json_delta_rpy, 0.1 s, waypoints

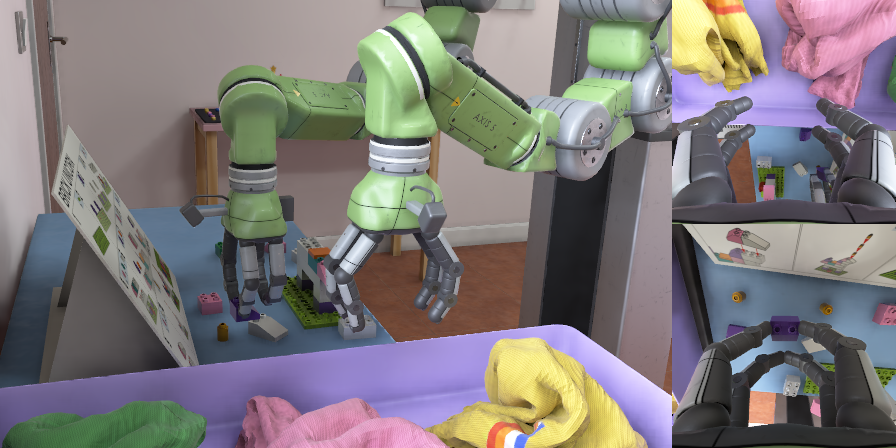R 529 118 83, 0 1 -100, 8 -100 -1, 25, tips 19 -19 146, 18 22 146, -18 5 141, -18 -5 141. L 438 341 151, 0 0 -100, 100 -3 0, 70, tips 18 43 145, 18 -43 145, -18 -43 146, -18 43 146. Base. Camera 749 996 460, -34 -90 -29, -94 35 3

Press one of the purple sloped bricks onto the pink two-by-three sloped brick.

{"right": {"position": {"x": -25.5, "y": -15.1, "z": 21.7}, "rotation": {"roll": -0.5, "pitch": 0.3, "yaw": -17.4}, "grip": 0.08, "thumb": {"thumb_x": -0.1, "thumb_y": 29.7, "thumb_z": -15.5}, "index": {"index_x": 0.0, "index_y": -42.2, "index_z": -23.7}, "middle": {"middle_x": 0.0, "middle_y": -23.0, "middle_z": -14.9}, "ring": {"ring_x": 0.0, "ring_y": 23.0, "ring_z": -14.9}}, "left": {"position": {"x": 0.1, "y": -0.1, "z": 0.0}, "thumb": {"thumb_x": 0.0, "thumb_y": -0.6, "thumb_z": 0.5}, "index": {"index_x": 0.0, "index_y": -0.9, "index_z": 0.8}, "middle": {"middle_x": 0.0, "middle_y": 0.1, "middle_z": 0.1}, "ring": {"ring_x": 0.0, "ring_y": -0.1, "ring_z": 0.1}}, "base": {"forward": 0.1, "left": -0.1, "turn_left": 0.0}}
